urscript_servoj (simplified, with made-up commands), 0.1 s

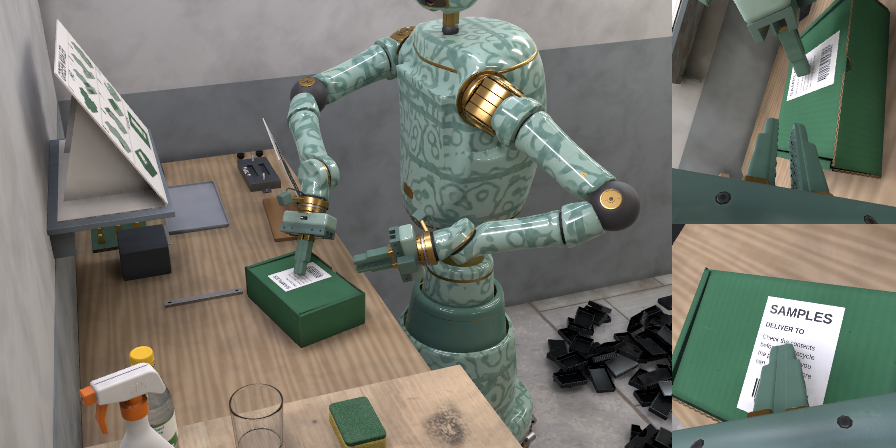R joints 85 -10 -107 73 67 -48 73, 478 220 90, 35 52 -78, 69 -70 -15, 0. L joints -48 58 11 135 -47 -15 21, 372 308 134, 90 -34 -27, -32 -10 -94, 12. Torso joints 350. Base. Camera 782 1590 917, -24 -86 -46, -96 28 -2
right: servoj([1.4808, -0.1767, -1.8663, 1.2687, 1.1769, -0.8377, 1.2703])
right: rq_move(255)
left: servoj([-0.8347, 1.0198, 0.1865, 2.3507, -0.8155, -0.2567, 0.3717])
left: rq_move(227)
set_torso([0.350])
set_base([0.000, 0.000, 0.0000])

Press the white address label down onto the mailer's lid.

right: servoj([1.5117, -0.1761, -1.8770, 1.2891, 1.1975, -0.8397, 1.2879])
left: servoj([-0.8398, 1.0301, 0.1901, 2.3535, -0.8048, -0.2656, 0.3733])
set_base([0.000, 0.000, -0.0003])
